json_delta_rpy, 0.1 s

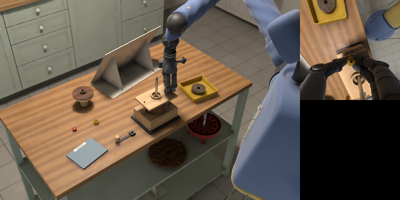R 620 -190 1018, 0 0 -100, -68 73 0, 14, tips 0 -19 176, 15 17 177, -15 18 177. Camera 24 1093 2122, 36 -67 -64, -87 -49 1

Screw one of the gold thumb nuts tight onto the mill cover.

{"arm": {"rotation": {"roll": 0.0, "pitch": 0.0, "yaw": -10.2}, "grip": 0.00, "thumb": {"thumb_x": 0.0, "thumb_y": -1.1, "thumb_z": 0.1}, "index": {"index_x": 0.0, "index_y": 1.1, "index_z": 0.6}}}
